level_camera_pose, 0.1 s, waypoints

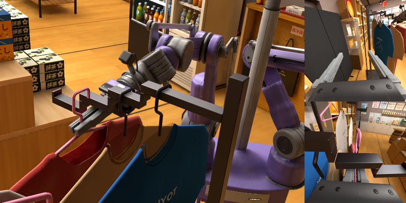R -113 413 666, -63 28 -73, -76 0 65, 5. L 546 452 867, -54 7 -84, -84 8 54, 80. Camera 1797, 4 46 89, 100 -8 0
R472603416437528427424500565005 L637613467446507416416508554080

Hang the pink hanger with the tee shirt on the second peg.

R474603420437528427424500565000
